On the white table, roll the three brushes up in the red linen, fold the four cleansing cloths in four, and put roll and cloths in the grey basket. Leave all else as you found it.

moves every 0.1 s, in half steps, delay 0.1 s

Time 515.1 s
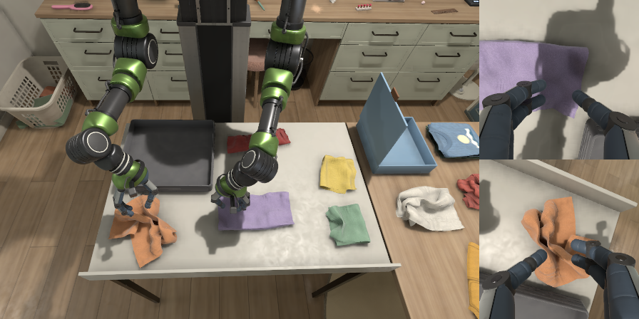C556 R436682326501593462411484458032t500475645i512524646m488524646e432622425 L502701335500600496400500499035t500527646i512475647m488474646e539621419

L490542497
L496532499504498501500
L497518500
hold
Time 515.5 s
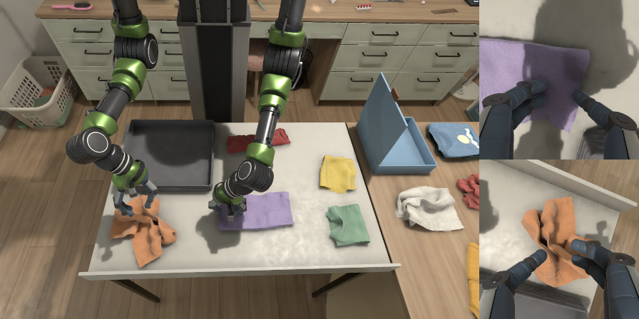C556 R436682326501593462411484458032t500475645i512524646m488524646e432622425 L500707334500600500400500497035t500527646i512475647m488474646e538620413

hold
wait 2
L500506503498500499500
L502512501
L502514501
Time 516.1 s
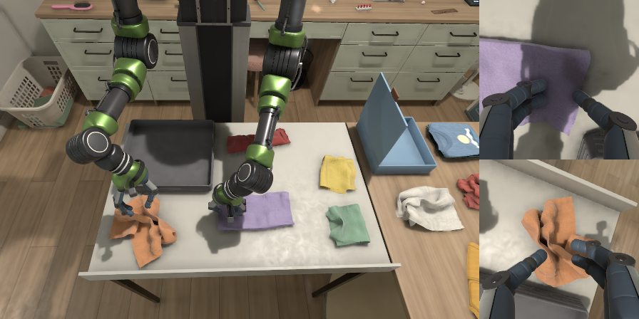C556 R436682326501593462411484458032t500475645i512524646m488524646e432622425 L500709334500600500400500497035t500527646i512475647m488474646e537620412

L502512501
L502510501
L500508503
hold
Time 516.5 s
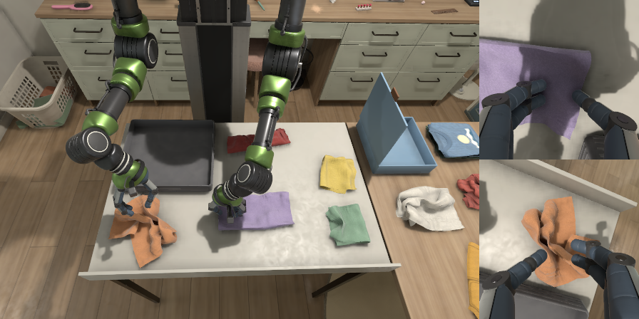C556 R436682326501593462411484458032t500475645i512524646m488524646e432622425 L500710334500600500400500497035t500526645i512475646m488474646e537620411

hold
Lt500496500i500504500m500503500
L503506502t500495500m500504500
hold
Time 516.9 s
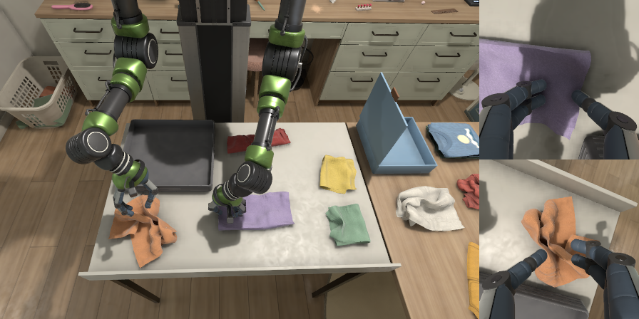C556 R436682326501593462411484458032t500475645i512524646m488524646e432622425 L500710334500600500400500497031t500524645i512476646m488476646e537620411

L502504504t500496500i500504500m500504500
Lt500496500i500504500m500504500
Lt500496500
Lt500496500i500504500m500504500
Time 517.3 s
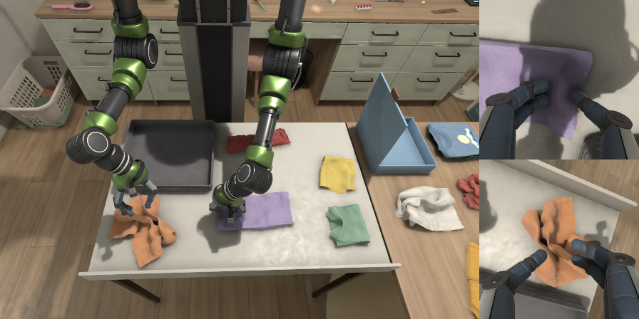C556 R436682326501593462411484458032t500475645i512524646m488524646e432622425 L500710334500600500400500497024t500521645i512479646m488479646e537620412

Lt500496500
Lt500496500i500504500m500504500
Lt500496500i500504500
Lt500496500m500504500
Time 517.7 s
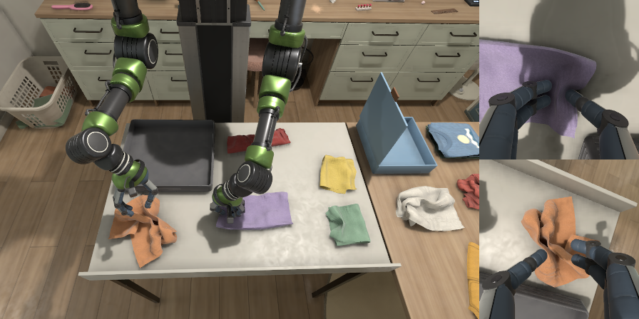C556 R436682326501593462411484458032t500475645i512524646m488524646e432622425 L500710334500600500400500497016t500516645i512483646m488483646e537620412

Lt500496500i500504500
Lt500496501m500504501
Lt500496501i500504501
Lt500495500i500504500m500504500
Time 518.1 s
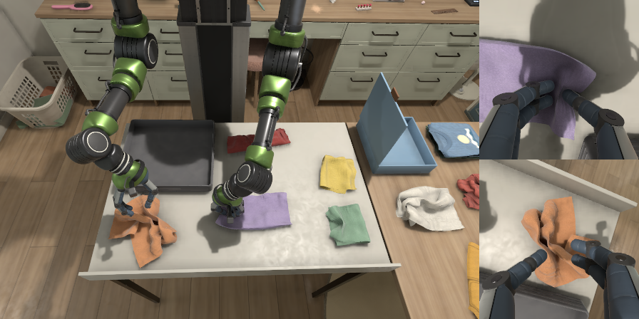C556 R436682326501593462411484458032t500475645i512524646m488524646e432622425 L500710334500600500400500497009t500512646i512486646m488486647e537620412

Lt500494500i500505500m500505500
Lt500494500i500505500m500505500
Lt500499500i500505500m500505500
Li500505500m500506499
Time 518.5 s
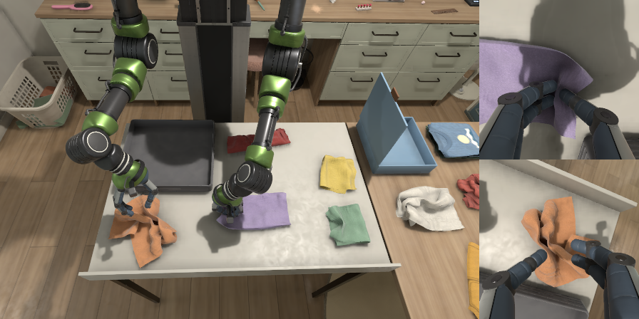C556 R436682326501593462411484458032t500475645i512524646m488524646e432622425 L500709334500600500400500497003t500509646i512489647m488488647e537620412

L503506502i500506499m500502499
Li500506499
L500504503i500506499
Lt500496498i500503499m500503499
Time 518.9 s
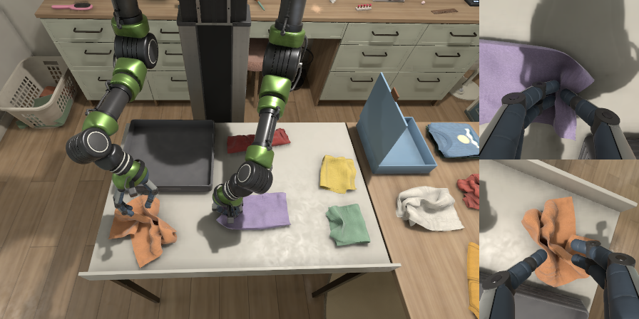C556 R436682326501593462411484458032t500475645i512524646m488524646e432622425 L500709334500600500400500497002t500510646i512493647m488489647e537620412

Lt500490496i500507497m500508498
Lt500485493i500511495m500512496
Lt500483492i500512494m500513495
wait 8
L500506503
hold
L502504504
Lm500512495
hold
hold
hold
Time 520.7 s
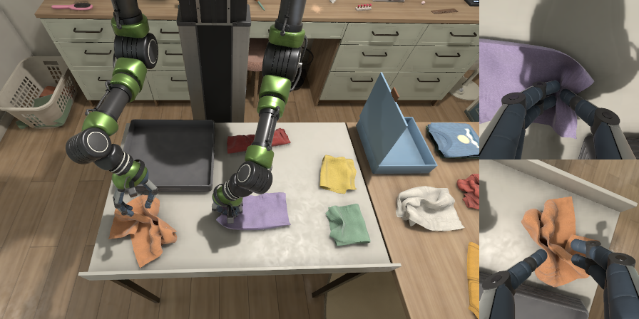C556 R436682326501593462411484458032t500475645i512524646m488524646e432622425 L500710334500600500400500497001t500509646i512493646m488490647e537620412

hold
L503492502
L505484504497500500500
L508470503496500499500
L510458503494500501500
L510448503494500501500
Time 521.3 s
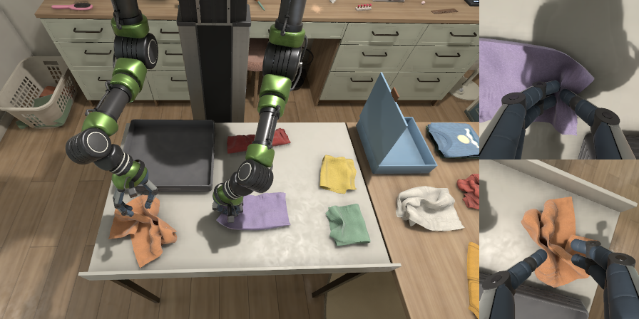C556 R436682326501593462411484458032t500475645i512524646m488524646e432622425 L501708334500600499400500497001t500509646i512493646m488490647e538620413

L512446502494500501500
L510450503496500499500
L509454502496500499500
L507464501
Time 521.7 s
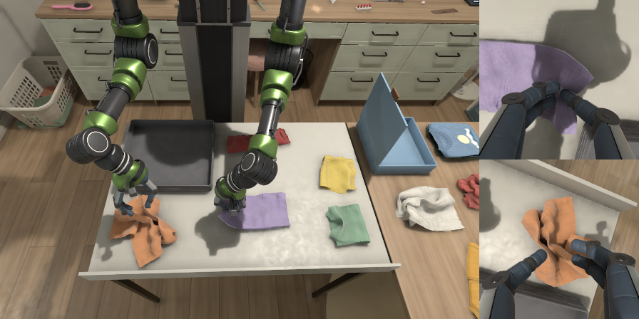C556 R436682326501593462411484458032t500475645i512524646m488524646e432622425 L502699334500600496400500497001t500509646i512493646m488490647e539621418

L506472502
hold
hold
hold
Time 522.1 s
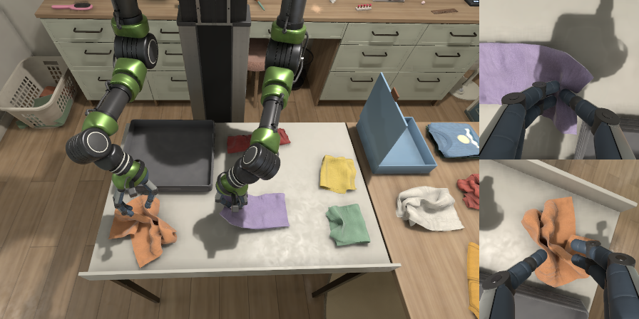C556 R436682326501593462411484458032t500475645i512524646m488524646e432622425 L503694334500600495400500497001t500509646i512493646m488490647e540622420

hold
L503484500497500500500
L506468499496500499500
L511448499493500499500
L517436498491500498500
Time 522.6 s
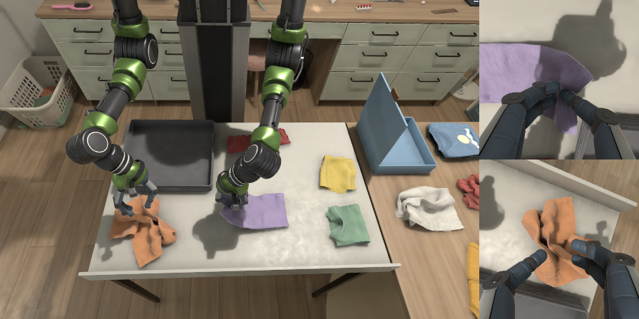C556 R436682326501593462411484458032t500475645i512524646m488524646e432622425 L504692334500600494400500497001t500509646i512493646m488490647e540622421

L524428496490500500500
L528424494490500500500
L532426495489500501500
L535428495487500500500
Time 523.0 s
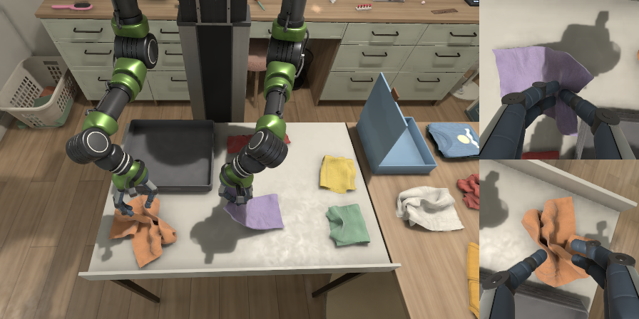C556 R436682326501593462411484458032t500475645i512524646m488524646e432622425 L507682333500599489400500497001t500509646i512493647m488490647e541622425

L539430493487500500500
L542432492488500498500
L547434492488500498500
L552438493488500498500
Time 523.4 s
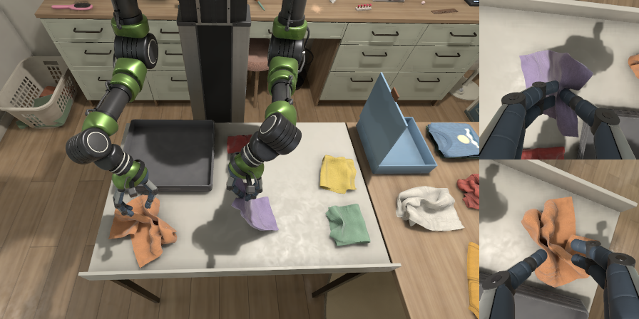C556 R436682326501593462411484458032t500475645i512524646m488524646e432622425 L513670331500598482400500497001t500509646i512493647m488490647e542622428

L556444494487500500500
L560448492486500499500
L565452493486500499500
L567456492488500498500
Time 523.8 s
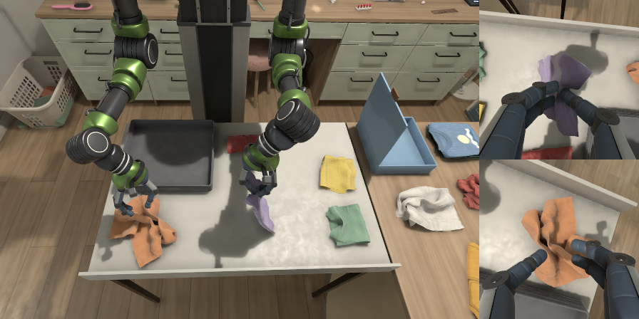C556 R436682326501593462411484458032t500475645i512524646m488524646e432622425 L522661330500597475400500497001t500509646i512493647m488490647e543622429

L565464493488500498500
L560470492490500500500
L549478496491500498500
L538484497
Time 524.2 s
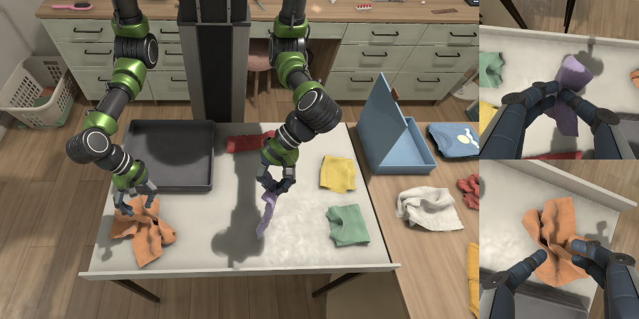C556 R436682326501593462411484458032t500475645i512524646m488524646e432622425 L532654328501595468400500498001t500509646i512493647m488490647e543622430

L521490499
L510494500
hold
hold
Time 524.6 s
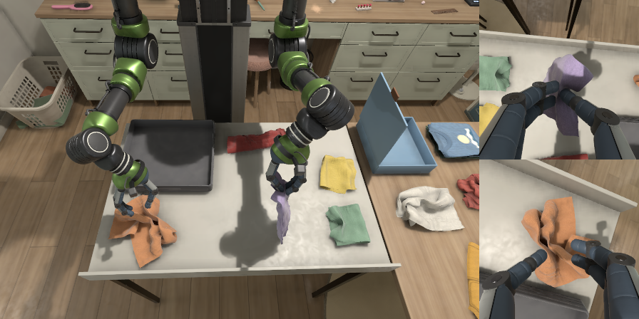C556 R436682326501593462411484458032t500475645i512524646m488524646e432622425 L537652327501594466400500497001t500509646i512493647m488490647e543622429

hold
hold
L500500503
L507506501499500502500
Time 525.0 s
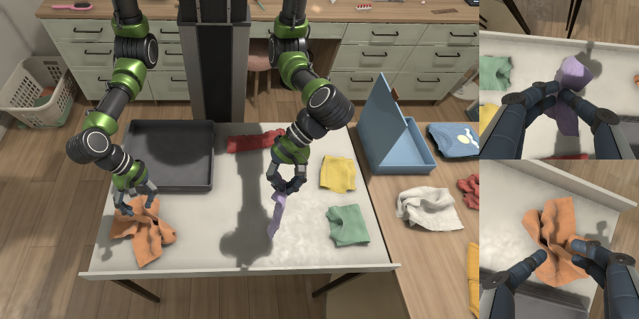C556 R436682326501593462411484458032t500475645i512524646m488524646e432622425 L537652327501594466400501497001t500509646i512493647m488490647e543622429

L513516500
L524524499
L534530499
L544530499
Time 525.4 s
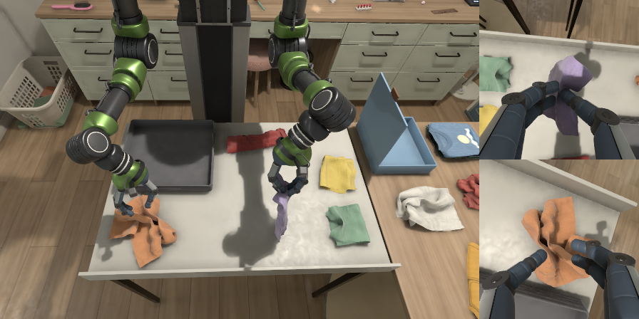C556 R436682326501593462411484458032t500475645i512524646m488524646e432622425 L539655327501594466400500497001t500509646i512493647m488490647e543622429

L547528502
L552524503503498500500
L552520503
L554518502506500499500
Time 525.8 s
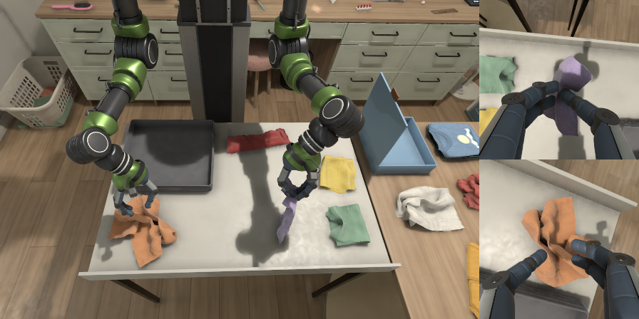C556 R436682326501593462411484458032t500475645i512524646m488524646e432622425 L546659327501594466400500497001t500509646i512493647m488490647e544622429

L554516502506500499500
L554514502506500499500
L554516502506500499500
L554516502506500499500
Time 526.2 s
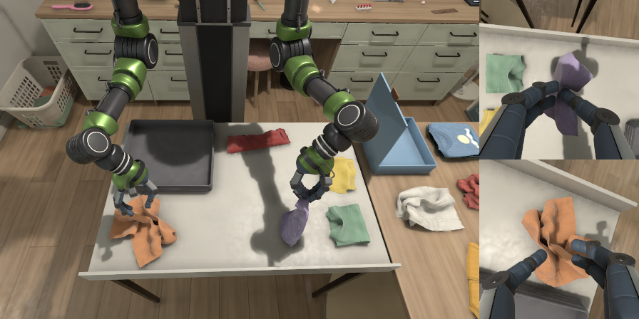C556 R436682326501593462411484458032t500475645i512524646m488524646e432622425 L555662327501595469400500497001t500509646i512493647m488490647e545622426

L554516502506500499500
L553518504506500499500
L553520504506500499500
L550524504506500499500
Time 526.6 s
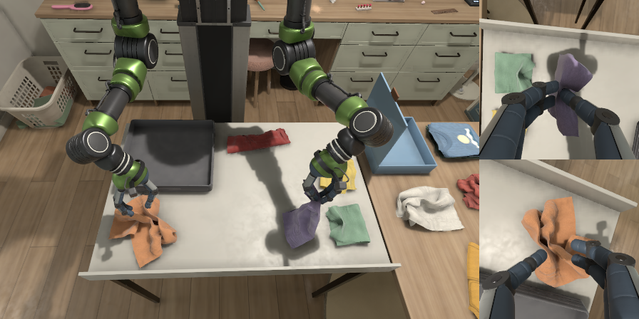C556 R436682326501593462411484458032t500475645i512524646m488524646e432622425 L565666327501596472400500497001t500509646i512493647m488490647e548622421

L549526503506500499500
L547528502
L546530503503500500500
L546532503503500500500
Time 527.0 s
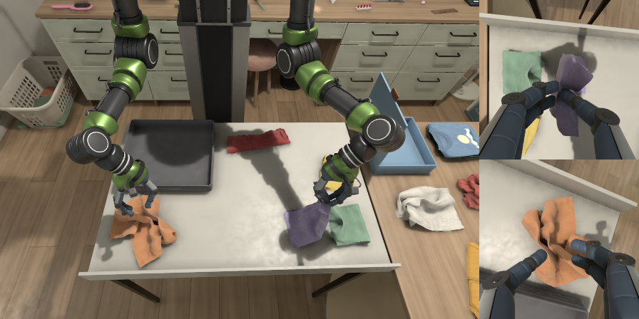C556 R436682326501593462411484458032t500475645i512524646m488524646e432622425 L572669327501597475400500497001t500509646i512493647m488490647e550621419

L544532502503500500500
L543534504506500499500
L542536502
L539534503
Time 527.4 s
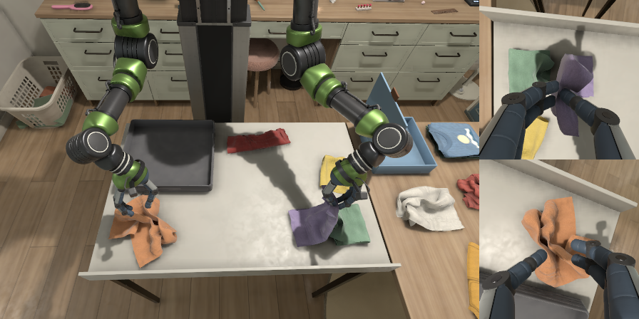C556 R436682326501593462411484458032t500475645i512524646m488524646e432622425 L579675327500597477400500497001t500509646i512493647m488490647e553620416

L534532502
L529526502
L520518503503498500500
L510510503
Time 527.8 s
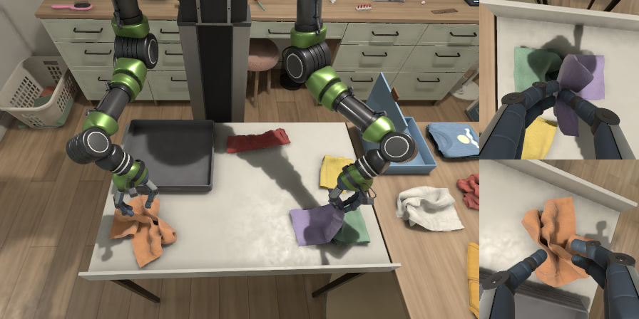C556 R436682326501593462411484458032t500475645i512524646m488524646e432622425 L586681327500597478400500497001t500509646i512493647m488490647e556619413

hold
L502500501500500500500
hold
hold
hold
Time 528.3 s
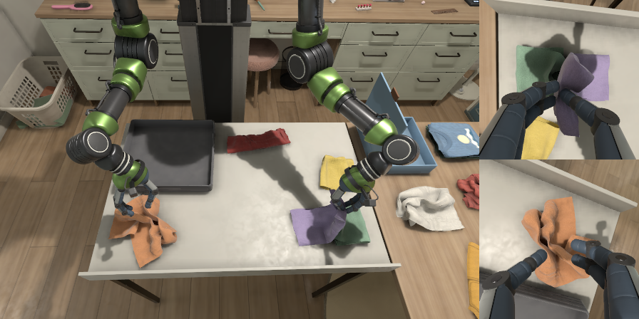C556 R436682326501593462411484458032t500475645i512524646m488524646e432622425 L587682327500598479400500497001t500509646i512493647m488490647e557619412

hold
L498498503
hold
L496498502
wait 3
L492502501
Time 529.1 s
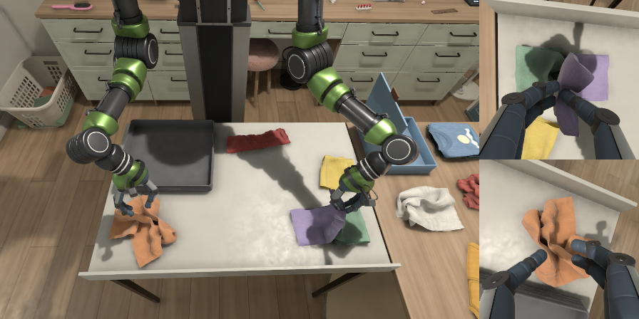C556 R436682326501593462411484458032t500475645i512524646m488524646e432622425 L587682327500598479400500497001t500509646i512493647m488490647e557619412

L482508501
L470514499500498500500
L460520499500496500500
L456522498500494500500
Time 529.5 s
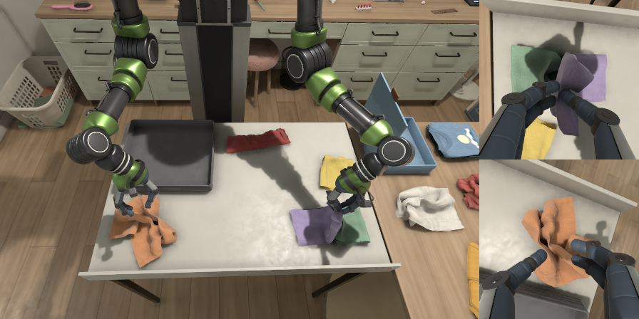C556 R436682326501593462411484458032t500475645i512524646m488524646e432622425 L584684327500598479400500496001t500509646i512493647m488490647e556619412

L453524498500494500500
L453524495502494501500
L453524495503494502500
L454526494505494504500
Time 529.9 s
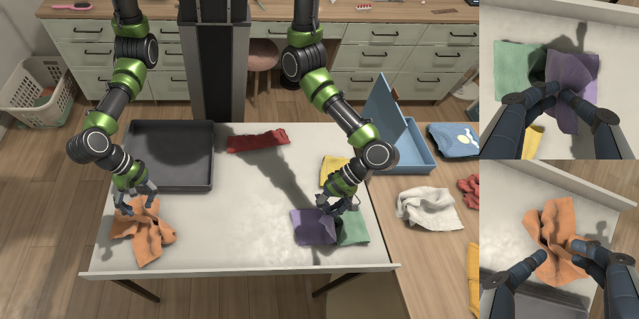C556 R436682326501593462411484458032t500475645i512524646m488524646e432622425 L576688326501598480400500493001t500509646i512493647m488490647e553620414

L454526494506494502500
L458528492507494501500
L458532492509494502500
L463536491512496502500
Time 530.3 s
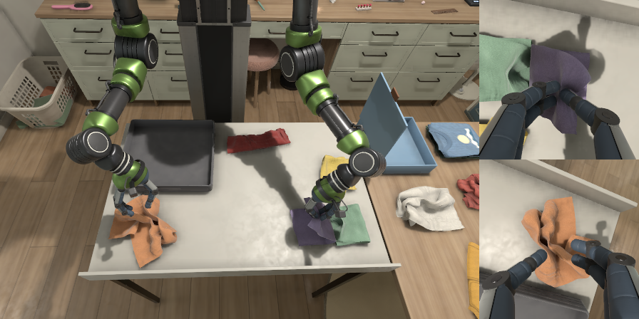C556 R436682326501593462411484458032t500475645i512524646m488524646e432622425 L568693325501599484401499489001t500509646i512493647m488490647e552620413

L468540492514496501500
L475542493514498501500
L481546495514498501500
L487544497514500501500
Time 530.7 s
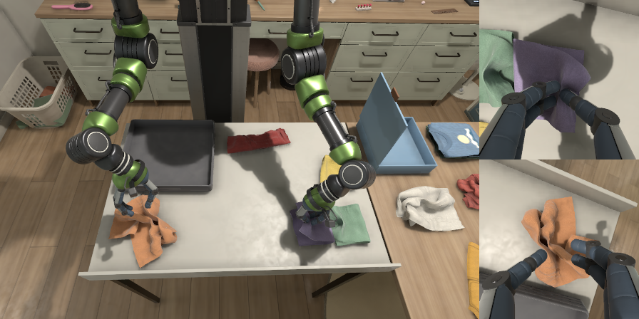C556 R436682326501593462411484458032t500475645i512524646m488524646e432622425 L564700323500600492401499487001t500509646i512493647m488490647e553618407

L490542500513500500500
L494534501510500500500
L497524500507500501500
L499514502
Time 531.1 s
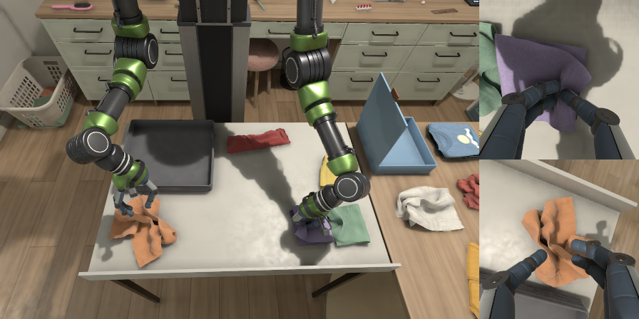C556 R436682326501593462411484458032t500475645i512524646m488524646e432622425 L563706323500600498401500487001t500509646i512493647m488490647e554617402

hold
hold
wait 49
L500500503
L500506503
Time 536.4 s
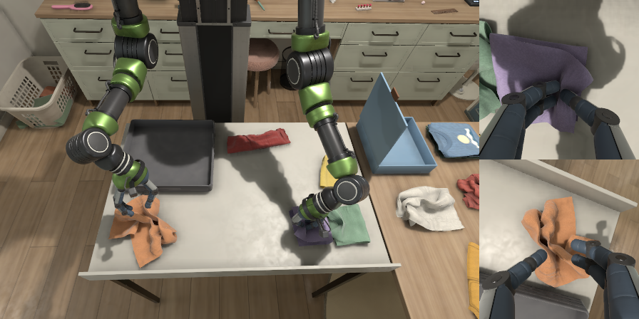C556 R436682326501593462411484458032t500475645i512524646m488524646e432622425 L562708323500600500401499487001t500509646i512493646m488490647e554616400

L500508503
L499508502
hold
hold
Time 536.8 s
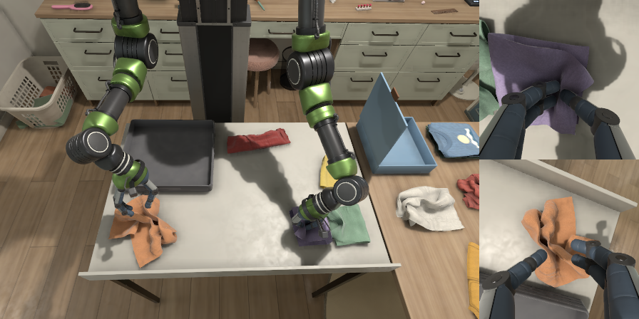C556 R436682326501593462411484458032t500475645i512524646m488524646e432622425 L562709323500600500401500487001t500509646i512493647m488490647e555615399

hold
Lt500484492i500512495m500511495
Lt500492495i500504497m500505497
Lt500507499i500491500m500492500
Lt500517500i500482500m500484500
Lt500520501i500480501m500482501
Lt500517501i500486501
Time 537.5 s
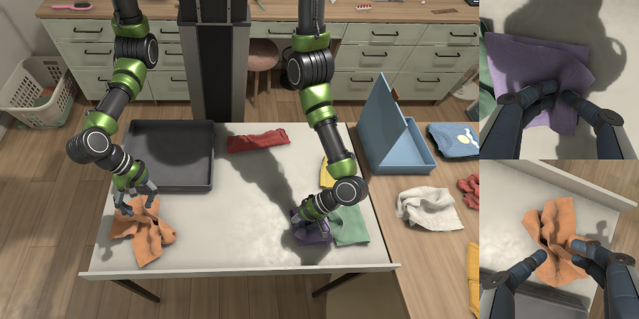C556 R436682326501593462411484458032t500475645i512524646m488524646e432622425 L562709323500600500401500487019t500518645i512483646m488482646e555615399

L500500503t500511500i500491500m500491500
Lt500507500i500494500m500494500
hold
Lt500502500i500499500m500498500
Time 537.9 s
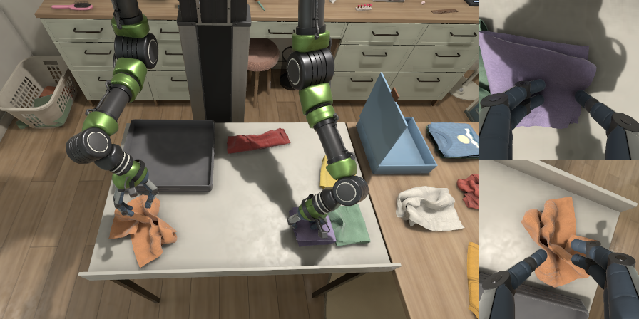C556 R436682326501593462411484458032t500475645i512524646m488524646e432622425 L562709323500600500401500487042t500531645i512472646m488472646e555615399

Lt500494499i500505499m500505499
Lt500488497i500510498m500509498
L499500502t500484496i500513498m500513498
hold
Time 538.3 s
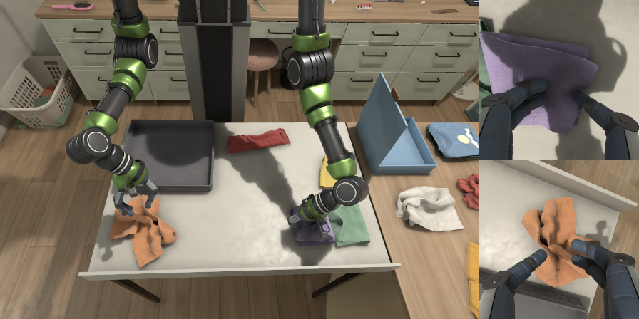C556 R436682326501593462411484458032t500475645i512524646m488524646e432622425 L563709323500600500401500487031t500524644i512477645m488476645e555615399

L500500500t500495500i500505500m500505500
Lt500500502
L500502503t500502502i500500501m500500501
L500502503t500502502
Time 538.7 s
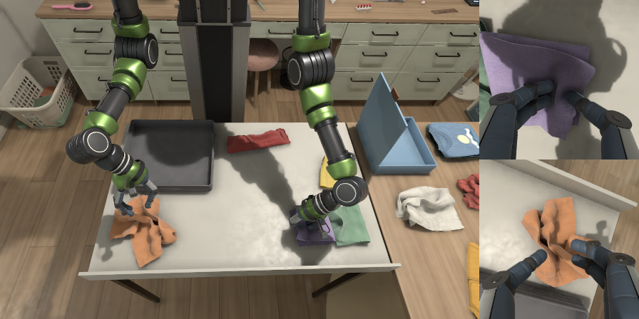C556 R436682326501593462411484458032t500475645i512524646m488524646e432622425 L563709323500600500401499487016t500517643i512484645m488483645e555615399

Lt500502501i500499501m500499501
L499502502
Lt500503501m500499501
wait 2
L499486502i500498501m500498501
L499472502t500503501
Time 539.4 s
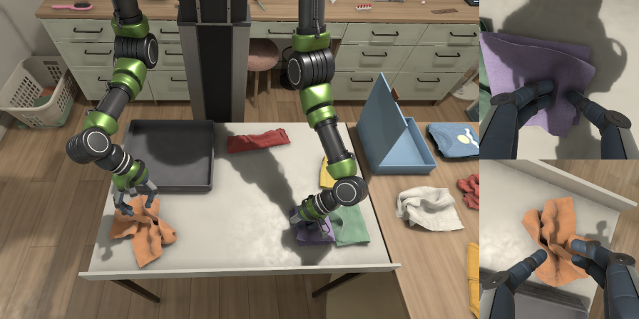C556 R436682326501593462411484458032t500475645i512524646m488524646e432622425 L563709323500600500401500487017t500518644i512484645m488483645e555615399

L498450503
L496434505498500499500
L483428512492504497500t500508501i500491501m500491501
L468432518485510496500
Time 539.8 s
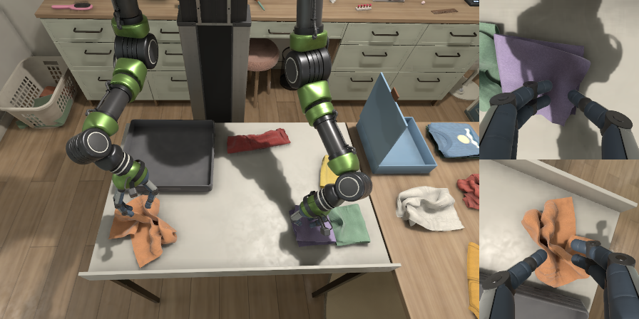C556 R436682326501593462411484458032t500475645i512524646m488524646e432622425 L562700324500600499401500488024t500522645i512481646m488480646e553618405

L453442527480516497500i500492500m500493500
L442450531474520497500
L437458534471520498500
L431462535471522498500
